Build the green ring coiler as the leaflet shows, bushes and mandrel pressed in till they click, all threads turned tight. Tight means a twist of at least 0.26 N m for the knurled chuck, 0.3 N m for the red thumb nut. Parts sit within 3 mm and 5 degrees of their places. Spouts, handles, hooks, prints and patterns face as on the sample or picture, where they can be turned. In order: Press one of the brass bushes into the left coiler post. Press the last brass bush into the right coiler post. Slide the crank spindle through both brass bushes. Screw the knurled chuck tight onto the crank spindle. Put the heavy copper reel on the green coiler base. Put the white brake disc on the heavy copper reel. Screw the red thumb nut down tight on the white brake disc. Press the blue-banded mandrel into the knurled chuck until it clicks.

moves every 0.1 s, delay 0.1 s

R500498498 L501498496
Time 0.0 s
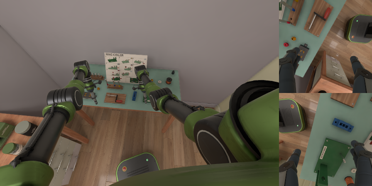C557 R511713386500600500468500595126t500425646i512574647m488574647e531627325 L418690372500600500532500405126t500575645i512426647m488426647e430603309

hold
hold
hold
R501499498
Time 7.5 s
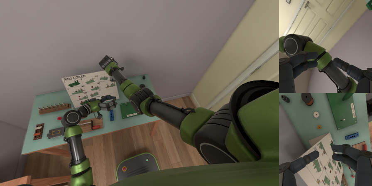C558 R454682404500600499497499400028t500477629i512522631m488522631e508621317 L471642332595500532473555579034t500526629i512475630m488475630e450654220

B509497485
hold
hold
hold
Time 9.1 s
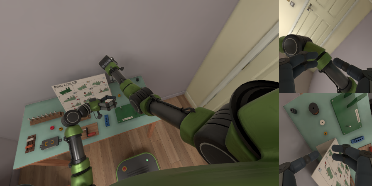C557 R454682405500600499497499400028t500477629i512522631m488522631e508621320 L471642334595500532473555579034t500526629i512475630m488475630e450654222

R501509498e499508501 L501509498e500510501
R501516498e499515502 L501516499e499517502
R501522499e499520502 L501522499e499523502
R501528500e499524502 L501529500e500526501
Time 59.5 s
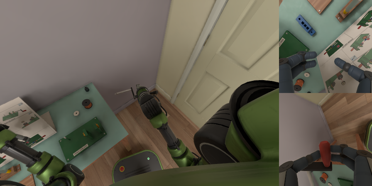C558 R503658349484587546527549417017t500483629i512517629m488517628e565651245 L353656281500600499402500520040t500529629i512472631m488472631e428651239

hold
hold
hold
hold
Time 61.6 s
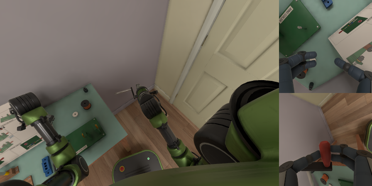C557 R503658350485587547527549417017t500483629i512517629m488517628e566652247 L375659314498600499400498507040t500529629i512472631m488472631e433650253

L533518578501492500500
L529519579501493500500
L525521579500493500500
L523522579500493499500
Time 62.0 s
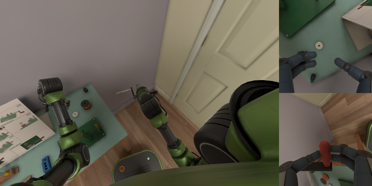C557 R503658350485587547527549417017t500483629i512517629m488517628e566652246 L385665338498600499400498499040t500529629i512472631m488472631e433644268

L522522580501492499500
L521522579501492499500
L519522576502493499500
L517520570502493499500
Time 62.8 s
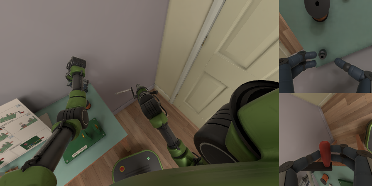C557 R503658349485587547527549417017t500483629i512517629m488517628e566652246 L396678381500600499401499485040t500529629i512472631m488472631e432619299

hold
hold
hold
hold
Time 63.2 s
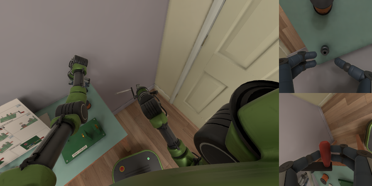C557 R504658349485587547527549417017t500483629i512517629m488517628e566651246 L396679383500600500401500485040t500529629i512472631m488472631e432617301

Rt500519487
L501499499
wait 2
L501508499
L501518499
L501529498
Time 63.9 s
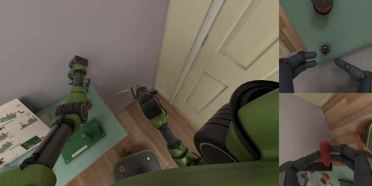C557 R503658349485587547527549417017t500483629i512517629m488517628e566652246 L397681383500600500401500485040t500529629i512472631m488472631e432617301

L501535498
L500534498
L500528499
L500519499
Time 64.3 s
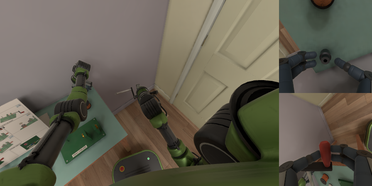C557 R503658349485587547527549417017t500483629i512517629m488517628e566652246 L397691383500600500401500485040t500529629i512472631m488472631e432613304

hold
L501504498
L501501498
hold
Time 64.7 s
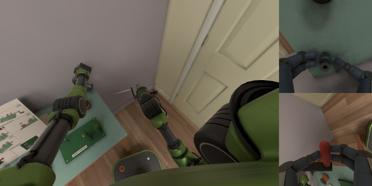C557 R503658349485587547527549417017t500483629i512517629m488517628e566652246 L397694383500600500401500485040t500529629i512472631m488472631e431611305

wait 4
L500499498
L499499497
hold
hold
hold
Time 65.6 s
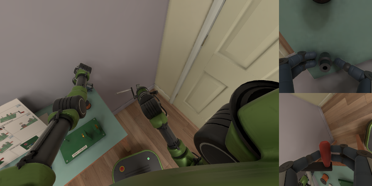C557 R503658349485587547527549417017t500483629i512517629m488517628e566652246 L397694383500600500401500485040t500529629i512472631m488472631e431612305

hold
Lt500495500i500505500m500505500
hold
Lt500495500i500505500m500505500
Lt500495500i500505500m500505500
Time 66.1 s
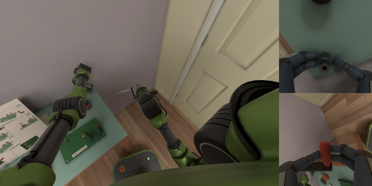C557 R503658349485587547527549417017t500483629i512517629m488517628e566652246 L396694383500600500401500485031t500525629i512476631m488476631e431612305

Lt500495500i500505500m500505500
Lt500495500i500505500m500505500
Lt500495500i500505500m500505500
Lt500499499i500501499m500501499
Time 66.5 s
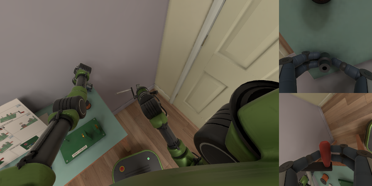C557 R503658349485587547527549417017t500483629i512517629m488517628e566652246 L396694383500600500401500485022t500520630i512481631m488481631e431612305

Lt500496497i500503498m500503498
Lt500493495i500506497m500505497
Lt500492495m500506497
Lt500492496i500507497
L501497498t500493497
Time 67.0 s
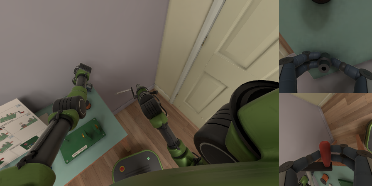C557 R504658349485587547527549417017t500483629i512517629m488517628e566652246 L396694383500600500401500485021t500519628i512481631m488481630e431612305

L501489498501500499500
L502480497501500497500
L507473491503499490500
L514469485505499481500
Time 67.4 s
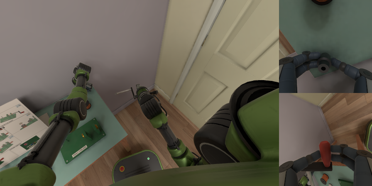C557 R504658349485587547527549417017t500483629i512517629m488517628e566652246 L397691382501600501401501485021t500519628i512481631m488481630e431616301

L522469476508499472500
Rt500519486m500487494 L527467470511500466500
L531467464513501462500
L533466461514501461500
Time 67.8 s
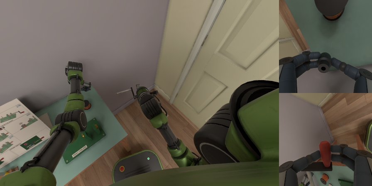C557 R504658349485587547527549417017t500483628i512517629m488518629e566652246 L404682376529595509406530485021t500519628i512481631m488481630e429629289

L534465458514501460500
L534465456515501460500
L534464455515501460500
L534464454515501460500
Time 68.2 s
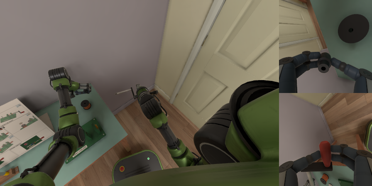C557 R504658349485587547527549417017t500483628i512517629m488518629e566652246 L415672364564573522426567493021t500519628i512481631m488481630e427639274

L535462453515501460500t500494498m500507497
L535462452515501460500
L535463453514501462500
L532465455513501464500
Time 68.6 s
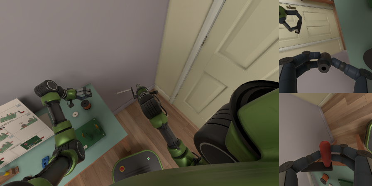C557 R504658349485587547527549417017t500483628i512517629m488518629e566652246 L427660350588537531459591507021t500519628i512481631m488481630e429647259

L526471463511501470500
L519477472508501477500
L512486483505501486500
hold
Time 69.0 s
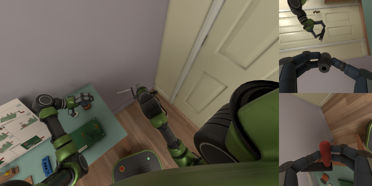C557 R503658350485587547527549417017t500483628i512517629m488518629e566652247 L435650339594505533489598518021t500519629i512481631m488481630e433651249

L503497496
hold
hold
hold
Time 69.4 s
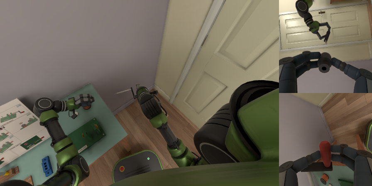C557 R503658350485587547527549417017t500483628i512517629m488518629e566652246 L436649338595501532493598519021t500519629i512481631m488481630e433651248

hold
hold
L501500500
hold
L501500500
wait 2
B498500504
B492498516
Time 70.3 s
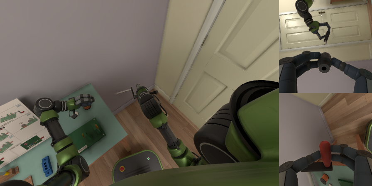C557 R503658349485587547527549417017t500483628i512517629m488518629e566652246 L436649338595501532493598519021t500519629i512481631m488481630e433651248

B482496534
B474494551
B467493562
B464492568
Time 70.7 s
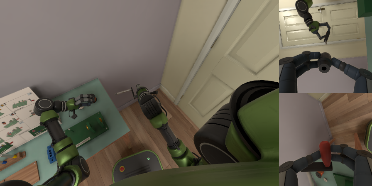C557 R504658349485587547527549417017t500483628i512517629m488518629e567651245 L436649337595501532493598519021t500519629i512481631m488481630e434651247

Rt500518488m500486493 B464491569
B468492565
B473493554
B480495539
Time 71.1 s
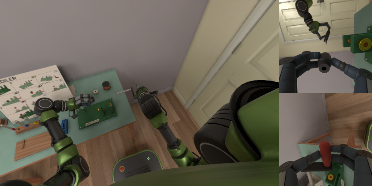C557 R503658350485587547527549417017t500483628i512517629m488518629e566652248 L436649339595501532493598519021t500519629i512481631m488481630e433651249

B489497521
hold
hold
hold
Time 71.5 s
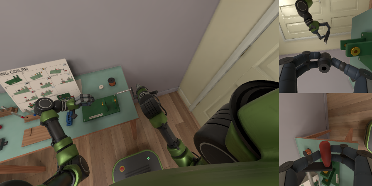C557 R503658350485587547527549417017t500483628i512517629m488518629e566652246 L436649338595501532493598519021t500519629i512481631m488481630e433651248

hold
hold
R502499498 L501499497
R504506500 L500506498
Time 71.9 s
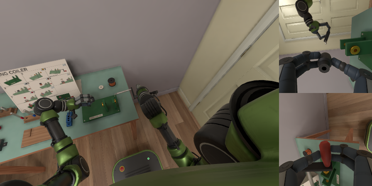C557 R503658350485587547527549417017t500483628i512517629m488518629e566652247 L436649338595501532493598519021t500519629i512481631m488481630e433651249

R507516502500501500500 L498516499
R512531503 L496531498
R516544503500502501500 L495543497
R515551501501501501500 L495550496
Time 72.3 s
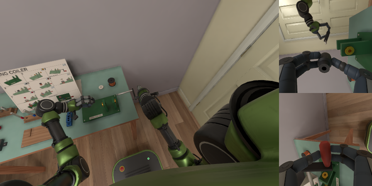C557 R507667351485587547526549417017t500483628i512517629m488518629e567651243 L435659338595501532493598519021t500519629i512481631m488481630e434651247

R510551499 L496550495
R501539497 L499539497501501501500
R494526496501499500500 L503526500t500494499i500507496
R492513496 L505513501
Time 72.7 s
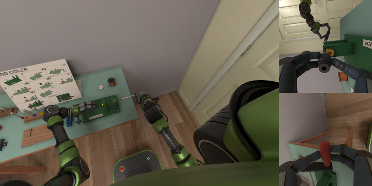C557 R508679351485587548526550417017t500483628i512517629m488518629e570649239 L434670337595500531493598520021t500520629i512481630m488482630e434651247

R494506497500499500500 L505506501
hold
Lt500492497
hold
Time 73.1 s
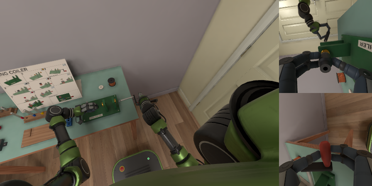C557 R506681350485587547527550418017t500483628i512517629m488518629e570649239 L435672338595501531493598520021t500520630i512481630m488482630e434651247

hold
hold
hold
L500498500
R500498499
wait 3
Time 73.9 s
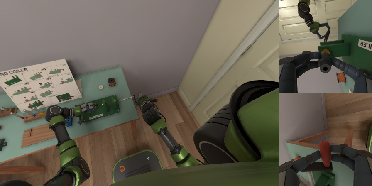C557 R506680350485587547527550418017t500483628i512517629m488518629e570649240 L435672338595501531493598520021t500520630i512481630m488482630e434651247

R500499500
R498499500501501501500
R496499501503501502500
R494499501504501503500
R493499500504501503500
R493499499503501502500
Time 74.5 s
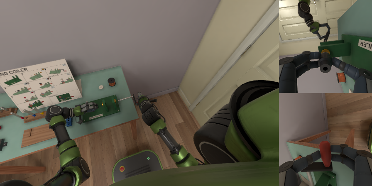C557 R505680351484585550525553419017t500483628i512517629m488518629e571649240 L435672338595501531493598520021t500520630i512481630m488482630e434651247

R494499498
R493499497 Lt500492496i500506497
R493499497
R493499497
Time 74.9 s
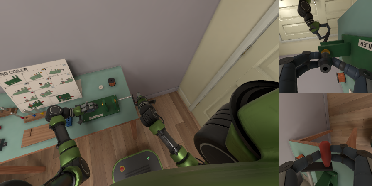C557 R502680350483584552524554419017t500483628i512517629m488518629e571649241 L435672338595501531493598520021t500520630i512481630m488482630e434651247

R493499496
R493499496
R493499496
R492500497
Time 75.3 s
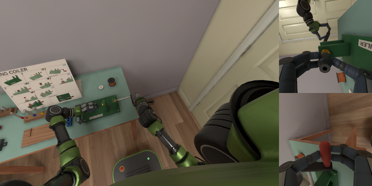C557 R500680350483584552524554420017t500483628i512517629m488518629e572650243 L435672338595501531493598520021t500520629i512481630m488482630e434651247

R493499497
R493499497
R493499496
R492499496
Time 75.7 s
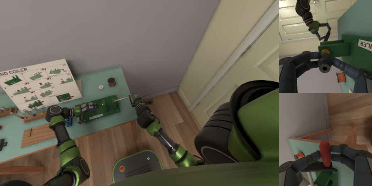C557 R498680349483584552524554420017t500483628i512517629m488518629e572650244 L435672338595501531493598520021t500520629i512481630m488482630e434651247

R501499499
hold
R501498501
Rm500485492
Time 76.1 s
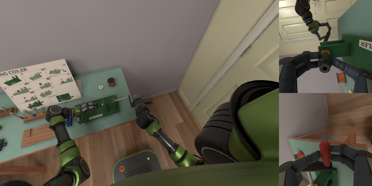C557 R497680349483584552524554419017t500483628i512517629m488518629e571650244 L435672338595501531492598520021t500520629i512481630m488482630e434651247

hold
hold
hold
R498499499
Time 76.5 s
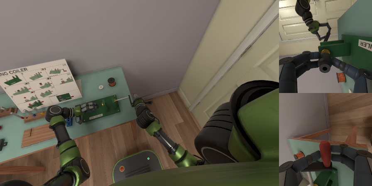C557 R498680349483584552524554419017t500483628i512517629m488518629e571650244 L435672338595501531492598520021t500520629i512481630m488482630e434651247

R496499498
R494499498
R500499499
hold
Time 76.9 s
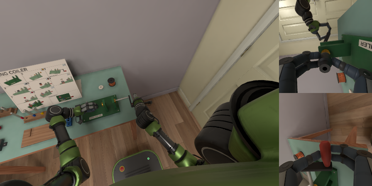C557 R497681349483584552524554419017t500483628i512518629m488518629e571650245 L435672338595501531492598520021t500520629i512481630m488482630e434651247

hold
hold
hold
hold
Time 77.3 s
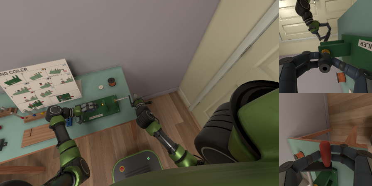C557 R497680349483584552524554419017t500483628i512517629m488518629e571650244 L435672338595501531492598520021t500520629i512481630m488482630e434651247

hold
R498499499
R496499498
R494499498
R492499497
R500499500
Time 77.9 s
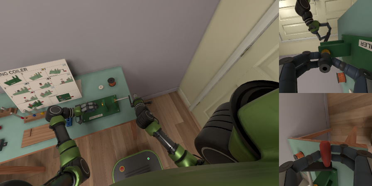C557 R497681348483584552523554419017t500484628i512518630m488518629e571650245 L435672338595501531492598520021t500520629i512481630m488482630e433651247

hold
hold
hold
R500498499
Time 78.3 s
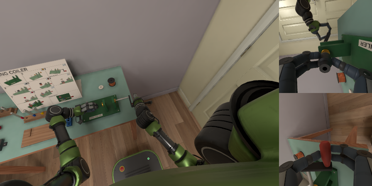C557 R498681349483584552524554419017t500483628i512518630m488518629e571650244 L435672338595501531493598520021t500520629i512481630m488482630e434651247

hold
R499498499
R496499499
R494500498
R492500497
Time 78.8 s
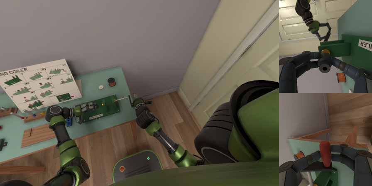C557 R497681349483584552524554419017t500484628i512518630m488518629e571650245 L435672338595501531492598520021t500520629i512481630m488482630e434651247

R500499499
hold
hold
hold
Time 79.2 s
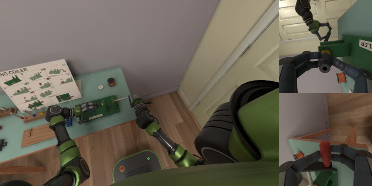C557 R497681349483584552523554419017t500483628i512518630m488518629e571650244 L435672338595501531492598520021t500520629i512481630m488482630e434651247

hold
hold
hold
R497499499
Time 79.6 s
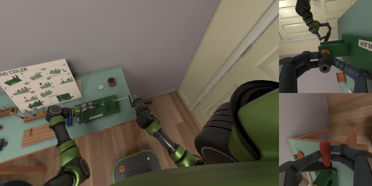C557 R497681349483584552523554419017t500483628i512518630m488518629e571650244 L435672338595501531492598520021t500520629i512481630m488482630e434651247

R495499498
R493499498
R491498497
R500499499500500500500
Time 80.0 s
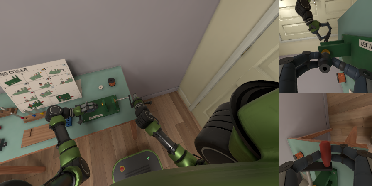C557 R496681348483584552523554419017t500484628i512518630m488518629e571650245 L435672338595501531492598520021t500520629i512481630m488482630e433651247

R500498500
Lt500492495i500506498m500506497
hold
hold
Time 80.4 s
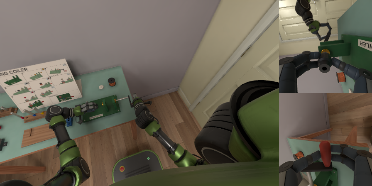C557 R497681349483584552524554419017t500483628i512518630m488518629e572650245 L435672338595501531493598520021t500519628i512481631m488481630e434651247

hold
hold
R500498500501499500500
R499498500502500499500
R499498500
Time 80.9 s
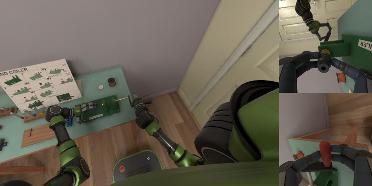C557 R497681349483584552524554420017t500483628i512518630m488518629e571650245 L435672338595501531493598520020t500519628i512481631m488481630e434651247

R498498499
R497498498501500500500 Lt500494498
R495499497
R494499497t500517489i500485493
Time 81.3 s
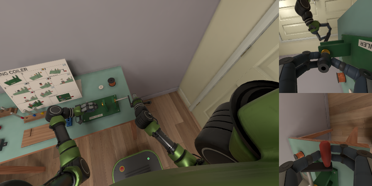C557 R496681349484583553524555420017t500483628i512518630m488518629e571650246 L435672338595501531493598520021t500519629i512481631m488481630e434651247

R494499497
R493499497
R493499497
R494499497
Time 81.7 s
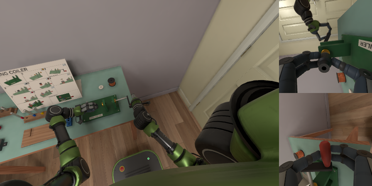C557 R494681348484583553524556421017t500483628i512517630m488518629e571651247 L435672338595501531493598520021t500519629i512481631m488481630e434651247

R494499497
R494499497
R493499496
R493499497
